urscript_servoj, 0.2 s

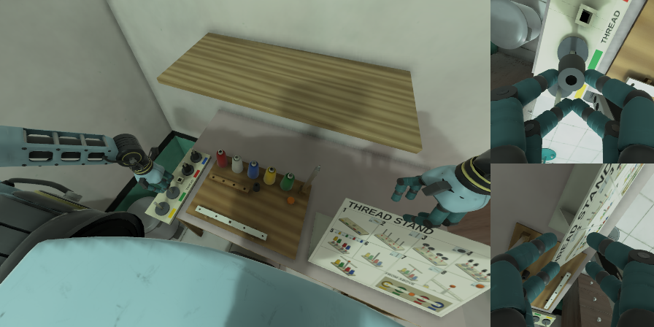R joints 79 82 -74 130 -88 95 23, 360 -300 335, -1 0 -100, -91 -41 1, 29, tips 19 -23 131, 19 23 131, -19 23 131, -19 -23 131. L joints 3 100 -47 124 -108 48 -39, 285 402 133, 0 0 -100, 27 -96 0, 23, tips 19 19 130, 19 -20 130, -19 -5 130, -19 6 130. Torso joints 844. Base. Head 18 58. Camera 118 22 730, 50 16 -85, 31 -95 0
servoj([1.3824, 1.4351, -1.2933, 2.2686, -1.5316, 1.6620, 0.4084]) # right
rq_move(188) # right
set_thumb([0.019, -0.023, 0.131]) # right
set_index([0.019, 0.023, 0.131]) # right
set_middle([-0.019, 0.023, 0.131]) # right
set_ring([-0.019, -0.023, 0.131]) # right
servoj([0.0484, 1.7490, -0.8117, 2.1566, -1.8773, 0.8445, -0.6795]) # left
rq_move(203) # left
set_thumb([0.019, 0.019, 0.130]) # left
set_index([0.019, -0.020, 0.130]) # left
set_middle([-0.019, -0.005, 0.130]) # left
set_ring([-0.019, 0.006, 0.130]) # left
set_torso([0.844])
set_base([0.000, 0.000, 0.0000])
set_head([0.3131, 1.0111])

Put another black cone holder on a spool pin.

rq_move(187) # right
set_ring([-0.019, -0.022, 0.131]) # right
servoj([0.0432, 1.7275, -0.8110, 2.1460, -1.8949, 0.8503, -0.6741]) # left
rq_move(237) # left
set_thumb([0.019, 0.012, 0.128]) # left
set_index([0.019, -0.009, 0.127]) # left
set_middle([-0.019, 0.005, 0.125]) # left
set_ring([-0.019, -0.005, 0.125]) # left
set_base([0.000, 0.000, -0.0001])
set_head([0.3102, 1.0108])
